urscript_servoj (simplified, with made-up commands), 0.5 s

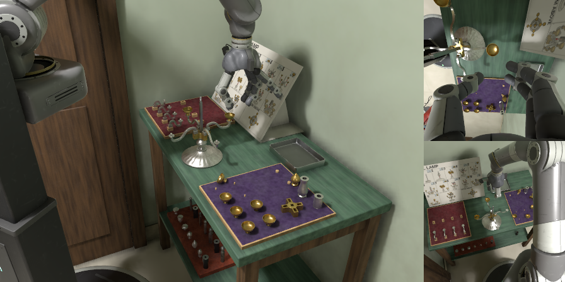R joints 51 44 15 98 -28 47 -1, 501 -362 205, 0 0 -100, 78 -62 0, 44, tips 0 -35 176, 30 32 178, 0 32 178, -30 124 157. Torso joints 919. Base. Camera -516 -772 712, 77 38 -51, 44 -90 -1
servoj([0.8851, 0.7631, 0.2618, 1.7139, -0.4922, 0.8155, -0.0166])
rq_move(181)
set_thumb([0.000, -0.035, 0.176])
set_index([0.030, 0.032, 0.178])
set_middle([0.000, 0.032, 0.178])
set_ring([-0.030, 0.124, 0.157])
set_torso([0.919])
set_base([0.000, 0.000, 0.0000])

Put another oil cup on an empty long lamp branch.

servoj([0.9306, 0.7255, 0.1802, 1.7670, -0.3909, 0.7726, 0.1770])
set_ring([-0.030, 0.124, 0.158])
set_base([0.000, 0.000, -0.0003])
